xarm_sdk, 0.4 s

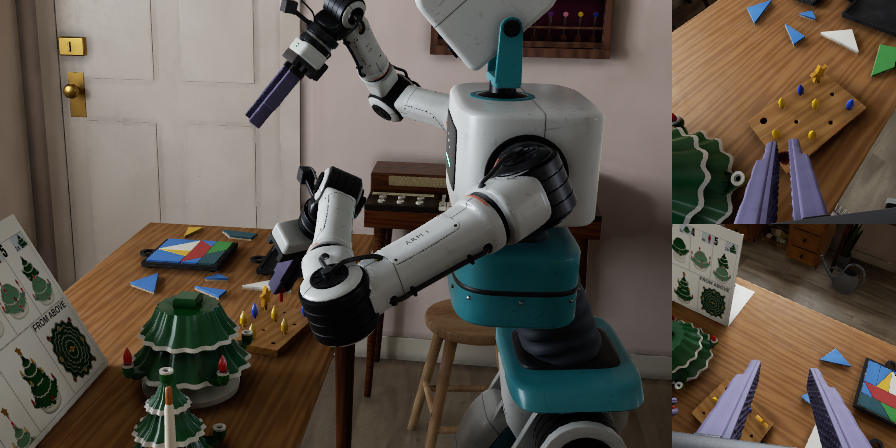R 493 -239 393, 62 16 -77, 25 -97 0, 52. L 422 -31 141, 40 -49 -78, -77 -64 0, 11. Base. Camera 244 1419 689, 6 -96 -29, -100 -6 1
right.set_servo_cartesian([493.0, -239.2, 392.7, 180.0, -40.1, 14.3])
right.set_gripper_position(343)
left.set_servo_cartesian([422.0, -30.6, 141.4, 179.8, -39.2, -50.0])
left.set_gripper_position(76)
base.move(0.0, 0.0, 0.0)

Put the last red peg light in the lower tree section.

right.set_servo_cartesian([493.1, -239.3, 392.7, 180.0, -40.1, 14.3])
left.set_servo_cartesian([430.5, -23.5, 136.3, 179.9, -39.1, -50.1])
left.set_gripper_position(0)
base.move(-0.3, -0.1, 0.0)
